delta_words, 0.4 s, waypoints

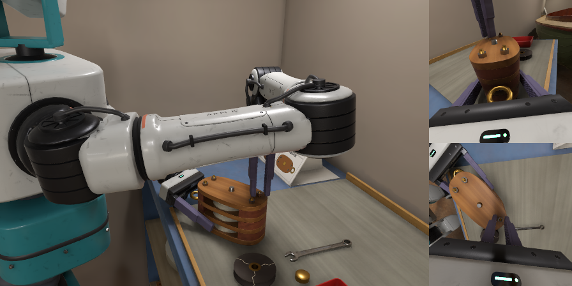R 112 417 730, 0 100 0, 100 0 8, 22. L 24 519 773, 76 31 -57, -60 0 -80, 98. Base. Camera 552, 0 38 93, 100 -1 0

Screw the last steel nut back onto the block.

R down 1 ccw 53 L right 1 tipaway 0 close 10
